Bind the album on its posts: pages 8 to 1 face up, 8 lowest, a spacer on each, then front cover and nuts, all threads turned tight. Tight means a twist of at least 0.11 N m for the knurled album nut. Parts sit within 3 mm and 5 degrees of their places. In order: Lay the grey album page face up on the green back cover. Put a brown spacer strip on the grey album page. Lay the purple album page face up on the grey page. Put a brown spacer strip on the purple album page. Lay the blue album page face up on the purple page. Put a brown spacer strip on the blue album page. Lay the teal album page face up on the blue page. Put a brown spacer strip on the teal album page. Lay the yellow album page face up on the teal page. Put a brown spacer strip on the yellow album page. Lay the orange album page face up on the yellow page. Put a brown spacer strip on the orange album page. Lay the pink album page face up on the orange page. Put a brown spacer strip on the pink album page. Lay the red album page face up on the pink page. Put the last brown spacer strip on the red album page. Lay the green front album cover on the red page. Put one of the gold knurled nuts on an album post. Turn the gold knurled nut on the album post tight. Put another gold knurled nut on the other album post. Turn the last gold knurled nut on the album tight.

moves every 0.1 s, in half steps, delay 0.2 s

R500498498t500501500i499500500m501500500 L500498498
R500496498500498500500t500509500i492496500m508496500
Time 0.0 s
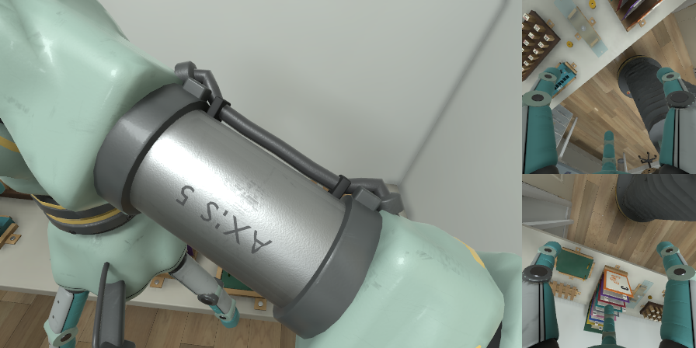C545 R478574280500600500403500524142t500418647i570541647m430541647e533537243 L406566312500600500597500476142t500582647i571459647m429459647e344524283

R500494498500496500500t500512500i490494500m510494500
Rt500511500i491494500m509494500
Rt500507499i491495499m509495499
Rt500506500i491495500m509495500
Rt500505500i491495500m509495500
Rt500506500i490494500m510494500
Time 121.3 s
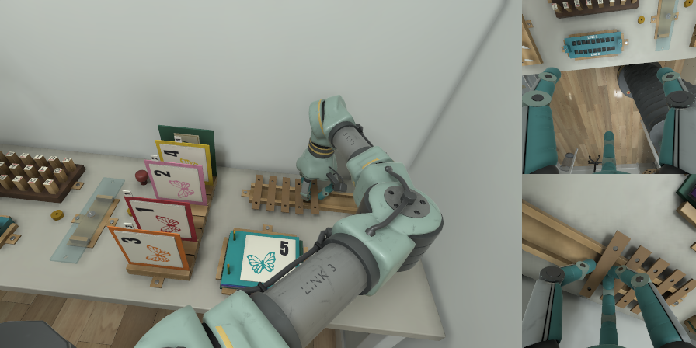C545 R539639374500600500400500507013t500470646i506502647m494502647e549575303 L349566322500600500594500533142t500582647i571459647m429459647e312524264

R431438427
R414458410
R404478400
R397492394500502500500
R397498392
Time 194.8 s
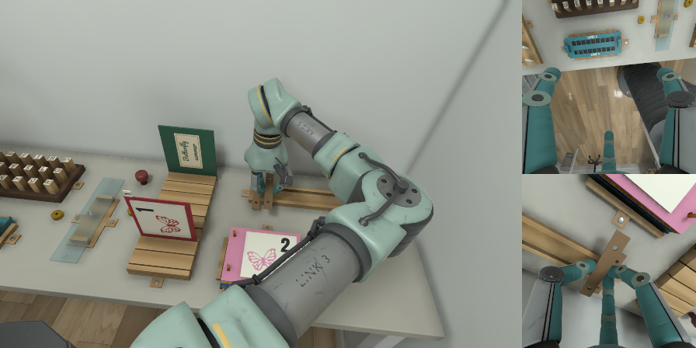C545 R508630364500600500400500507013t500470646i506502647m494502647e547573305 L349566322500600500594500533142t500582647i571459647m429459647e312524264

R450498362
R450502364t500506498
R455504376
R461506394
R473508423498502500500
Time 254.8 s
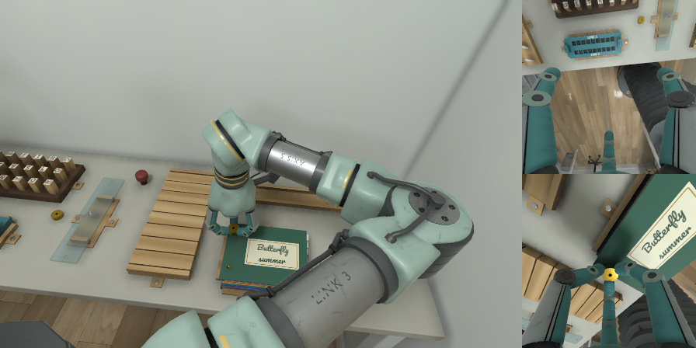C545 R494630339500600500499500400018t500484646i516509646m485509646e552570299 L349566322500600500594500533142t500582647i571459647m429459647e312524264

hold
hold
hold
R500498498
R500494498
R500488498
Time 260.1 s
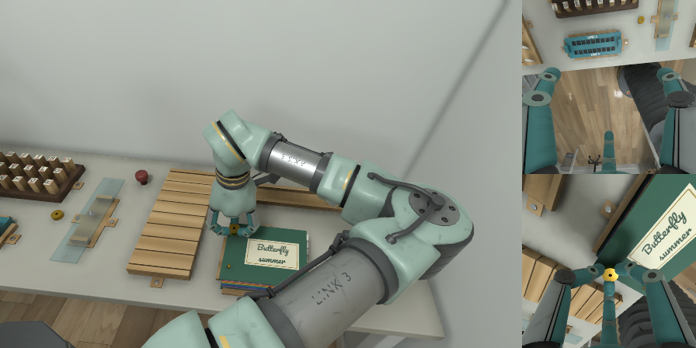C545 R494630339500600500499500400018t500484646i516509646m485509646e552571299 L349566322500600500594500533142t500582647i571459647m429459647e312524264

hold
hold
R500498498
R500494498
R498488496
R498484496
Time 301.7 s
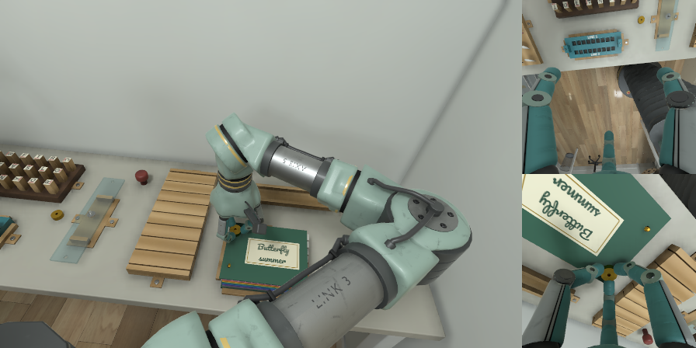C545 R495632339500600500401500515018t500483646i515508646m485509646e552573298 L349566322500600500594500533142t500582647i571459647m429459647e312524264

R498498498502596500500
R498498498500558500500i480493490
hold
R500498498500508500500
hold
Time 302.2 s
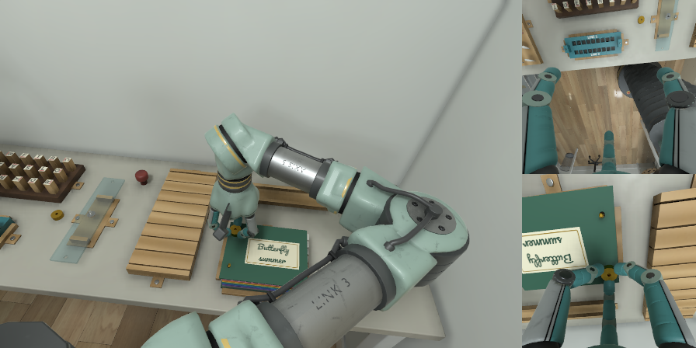C545 R494632339500600500427500568018t500483646i515508647m485509646e552574299 L349566322500600500594500533142t500582647i571459647m429459647e312524264

hold
R500496498500496500500t500507497i490496496m509493495
R500496498500492500500t500499500i500499500m501500500
R500494498500478500500t500498500i501501500m499501500
R498494498500462500500t500498500i502501500m498501500
R498494496502428500500t500497500i503502500m497502500
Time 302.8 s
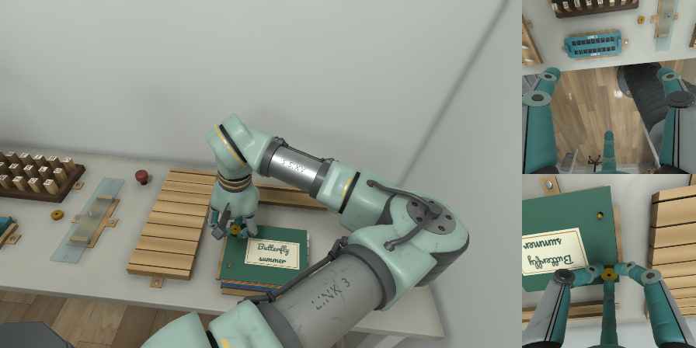C545 R494632339500600500426500567021t500481647i516509647m485509647e552574298 L349566322500600500594500533142t500582647i571459647m429459647e312524264

R498496496502396500500t500495500i505503500m495503500
R498496496502370500500m496502500e498490504
R500496498500360498500i502501500
R500496498500356498500
R500498498500354498500
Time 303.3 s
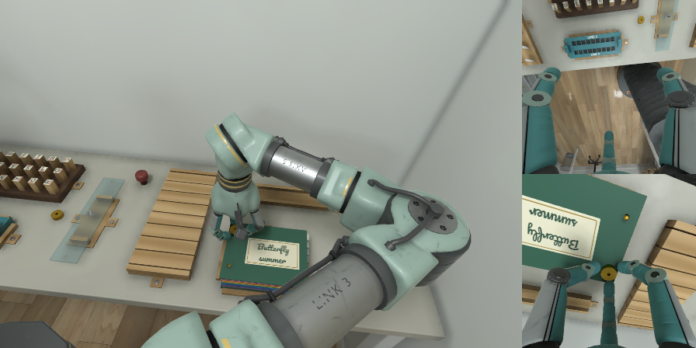C545 R494632339500600500401500516032t500476647i521512647m480512647e552573298 L349566322500600500594500533142t500582647i571459647m429459647e312524264

R498498498500354500500
R498496498500354500500
R498496498500354500500
R500496496500354500500
R500498498500354500500
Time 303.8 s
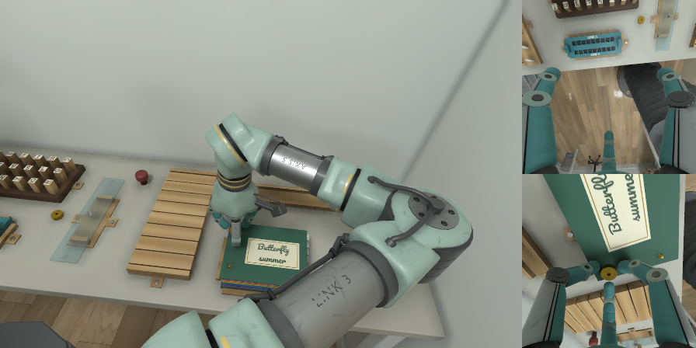C545 R494632339500600500431500428033t500475647i521512647m479512647e552572299 L349566322500600500594500533142t500582647i571459647m429459647e312524264

R500498498502354500500
R500498498502354500500
R498496496502352500500
R498496498500352498500
R498496498500354498500e496490506 Le502502504
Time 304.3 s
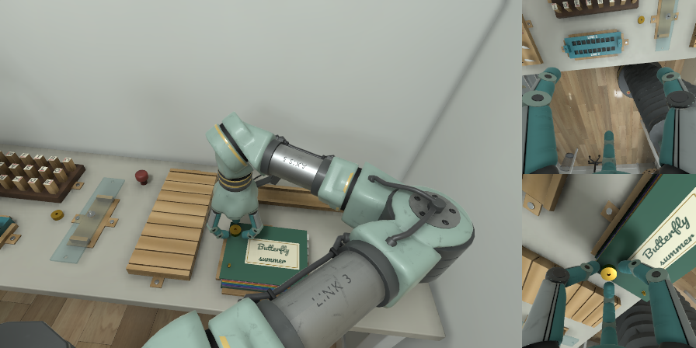C545 R495632339500600500522500402033t500475647i521512647m479512647e552571298 L349566322500600500594500533142t500582647i571459647m429459647e312524264

R498498498500354498500
R500496498500354500500
R500496496500354500500
R500496496500354500500
R500496498500354500500
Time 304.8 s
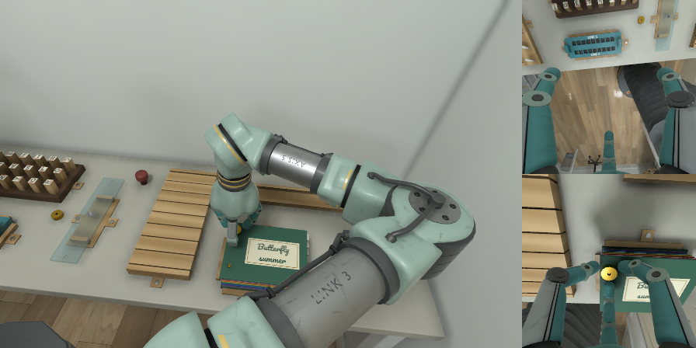C545 R494632339500600500593500464033t500475647i521512647m479512647e552570299 L349566322500600500594500533142t500582647i571459647m429459647e312524264

R498498498500354500500
R498498498500354500500
R498498498500354500500
R498496498500354500500
R500496498500360500500
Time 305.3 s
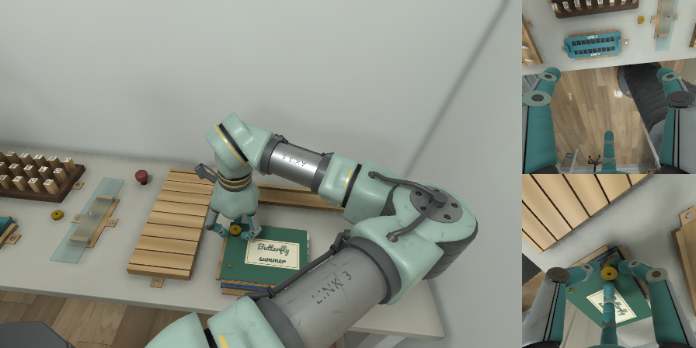C545 R494632339500600500582500557033t500475647i521512647m479512647e552569299 L349566322500600500594500533142t500582647i571459647m429459647e312524264

R500496498500396500500
hold
hold
R498498496502492500500
hold
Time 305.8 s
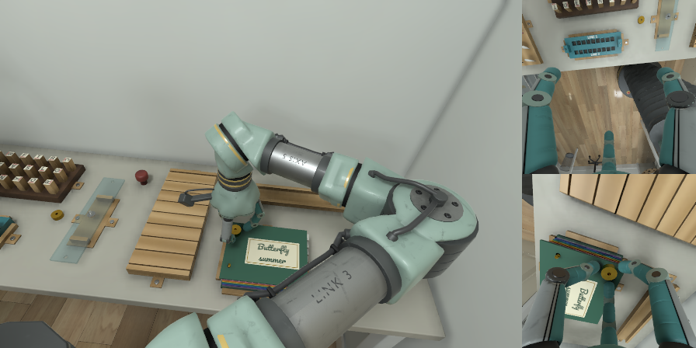C545 R494631339500600500523500597033t500475647i521512647m479512647e552569299 L349566322500600500594500533142t500582647i571459647m429459647e312524264

hold
R500496498
Rt500505500i495497500m504497500
R500498498500504500500m505497500
R498500498500508500500t500506500i494497500m505497500
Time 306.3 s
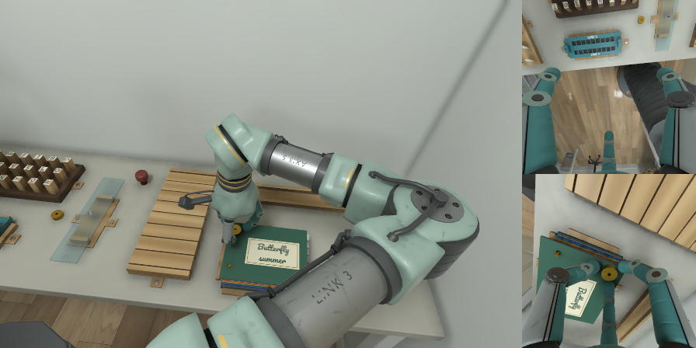C545 R494632339500600500521500598033t500476647i521512647m479512647e552569298 L349566322500600500594500533142t500582647i571459647m429459647e312524264

R498500498500510500500t500506500i494497500m505497500
R498498496500510500500t500505500i498499499m505497500
R500498496500510500500t500503498i495497497m505497497
R500500496500512500500t500508495i488493493m512493493
R498500498500524500500t500513493i481489489m518489489
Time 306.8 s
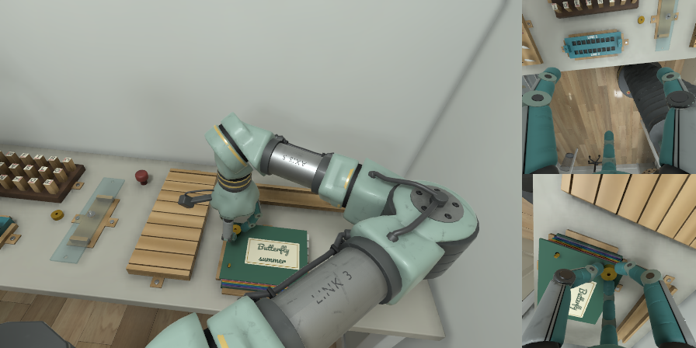C545 R494632339500600500526500597021t500482648i516509648m484510648e552569298 L349566322500600500594500533142t500582647i571459647m429459647e312524264

R498498498500540500500t500514493i480489488m518488489
R498498496500572500500e496498508
R498498496500602500500i481490489
R498498496500624500500
R498498496500636500500
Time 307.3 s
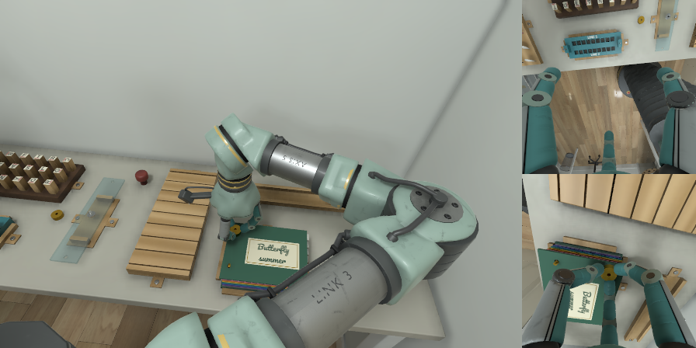C545 R494632339500600500550500587018t500483646i515508646m486509646e552569299 L349566322500600500594500533142t500582647i571459647m429459647e312524264

R500498498500640502500
R500498498500640502500
R500498498500640502500
R498498498500634500500
R498498498500600500500m516487489
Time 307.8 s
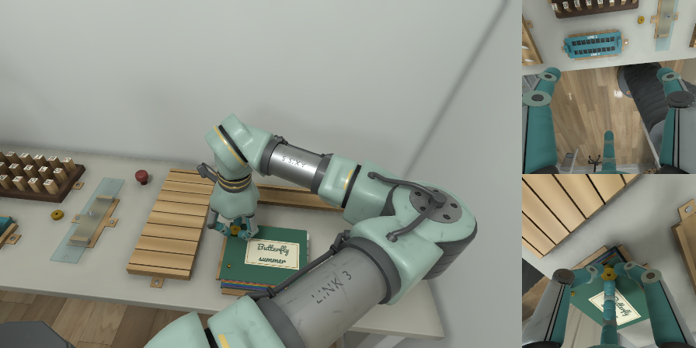C545 R494632339500600500599500515018t500483646i515508646m486509646e552570299 L349566322500600500594500533142t500582647i571459647m429459647e312524264

hold
hold
R500498498500508500500
hold
hold
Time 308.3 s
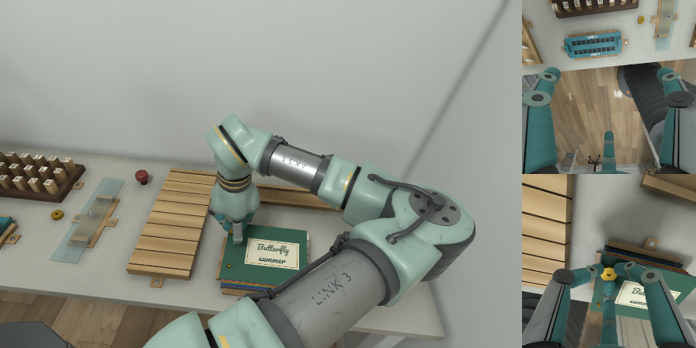C545 R494632339500600500593500463018t500483646i515508646m486509646e552571299 L349566322500600500594500533142t500582647i571459647m429459647e312524264

R498498498500546500500
R498498498500594500500e498498504
R498498498500632500500
R500498498500648500500
R500498498500654500500
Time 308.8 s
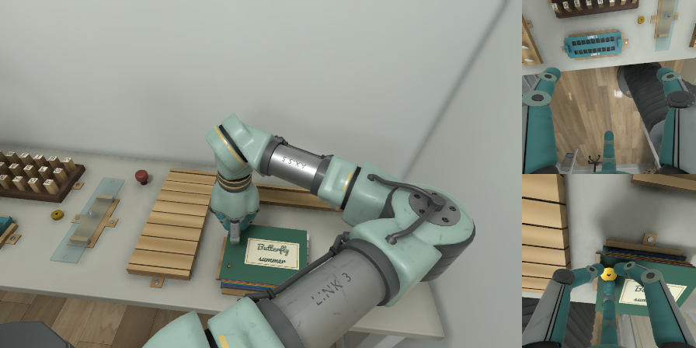C545 R494632339500600500580500440018t500483646i515508646m486509646e552570299 L349566322500600500594500533142t500582647i571459647m429459647e312524264

R500498498500648500500t500514493i481491490m516486490
R498498498500610500500
R498498498500564500500
hold
hold
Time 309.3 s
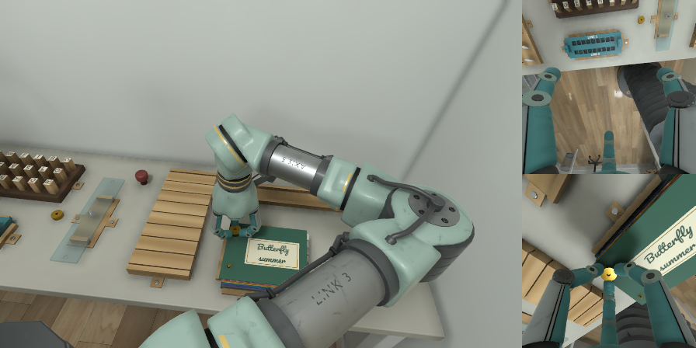C545 R494632339500600500501500400018t500483646i514509646m485508646e552571299 L349566322500600500594500533142t500582647i571459647m429459647e311524264

hold
hold
R500498498502548500500
R500498498500594500500i483490490m517487489
R500498498500632500500
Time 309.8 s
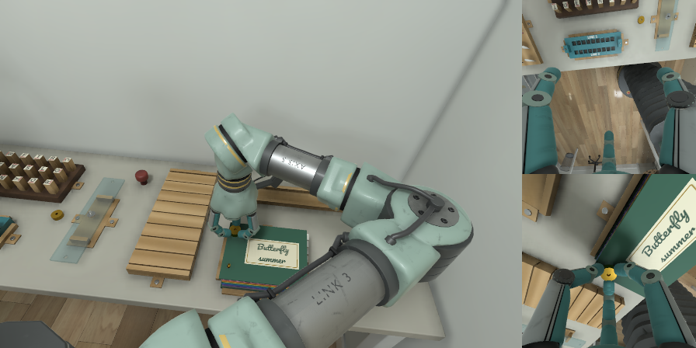C545 R494632339500600500494500400018t500483646i514509646m485508646e552571299 L349566322500600500594500533142t500582647i571459647m429459647e311524264

R500498498500648500500
R500498498500654500500
R500496498500648500500e500500504
R500496498500610500500
hold
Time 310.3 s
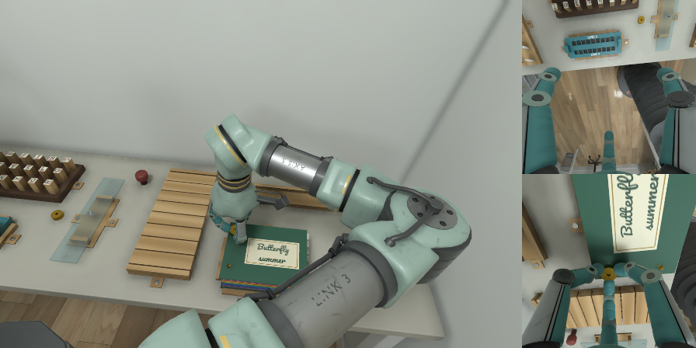C545 R494632339500600500420500440018t500483646i515508646m485509646e552573299 L349566322500600500594500533142t500582647i571459647m429459647e311524264

R500496496500528500500
R500498496m516485489
hold
hold
hold
